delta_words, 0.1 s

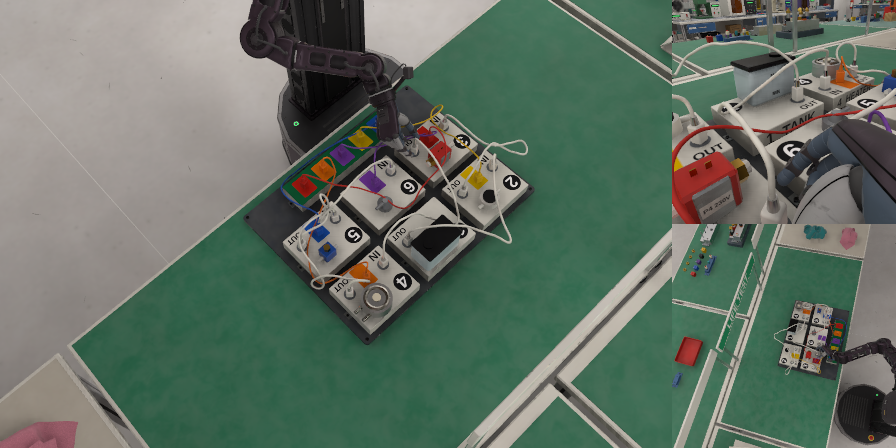R 103 1415 893, 64 73 -23, -30 -4 -95, 24, tips 13 14 104, 14 65 105, 6 37 61, -8 33 53, -18 33 49. Base. Camera 1486, -5 90 44, 100 5 0

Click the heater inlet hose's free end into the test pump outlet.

R up 3 open 3t500498500i499502500m500499502r500500502l500500501 B500500500
